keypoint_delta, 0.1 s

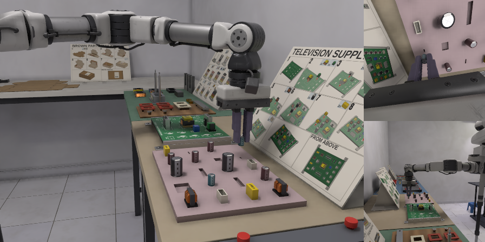R 139 215 681, 1 100 0, -98 1 -22, 12. Base. Camera 279, 0 25 97, 100 0 0

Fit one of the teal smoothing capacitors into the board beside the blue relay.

R490477514487500497511500503 B500500500
